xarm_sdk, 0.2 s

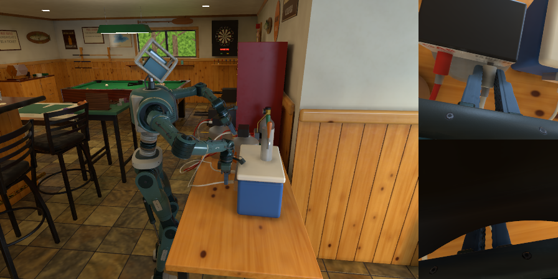R 396 -319 911, 0 1 -100, -28 -96 -1, 10. L 515 7 1069, 50 -15 -85, -29 -96 0, 18. Base. Camera 146 -1487 1605, 13 93 -36, 99 -14 -1
right.set_servo_cartesian([396.2, -319.4, 910.7, -179.6, 0.0, -16.6])
right.set_gripper_position(75)
left.set_servo_cartesian([515.0, 7.3, 1068.6, -180.0, -31.3, -16.9])
left.set_gripper_position(135)
base.move(0.0, 0.0, 0.0)

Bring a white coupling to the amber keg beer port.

right.set_servo_cartesian([413.6, -325.3, 913.7, -179.3, -2.0, -16.6])
right.set_gripper_position(4)
left.set_servo_cartesian([520.1, 5.7, 1071.5, -180.0, -32.4, -17.0])
left.set_gripper_position(0)
